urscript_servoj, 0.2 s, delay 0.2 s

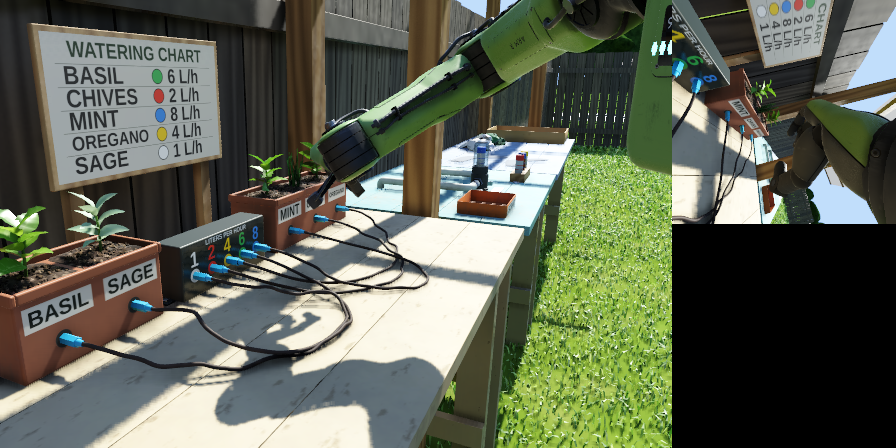R joints -32 78 116 -113 79, 273 -613 194, -45 -67 -60, 49 -74 46, 29, tips 16 17 107, 16 77 108, 7 44 74, -10 40 66. Torso joints 778. Base. Camera 403 329 370, -12 -96 -26, -99 12 0
servoj([-0.5551, 1.3685, 2.0222, -1.9665, 1.3868])
rq_move(179)
set_thumb([0.016, 0.017, 0.107])
set_index([0.016, 0.077, 0.108])
set_middle([0.007, 0.044, 0.074])
set_ring([-0.010, 0.040, 0.066])
set_torso([0.778])
set_base([0.000, 0.000, 0.0000])

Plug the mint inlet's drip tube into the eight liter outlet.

servoj([-0.5951, 1.3921, 2.0425, -1.9777, 1.3951])
rq_move(177)
set_ring([-0.010, 0.040, 0.065])
set_base([0.000, 0.000, 0.0004])
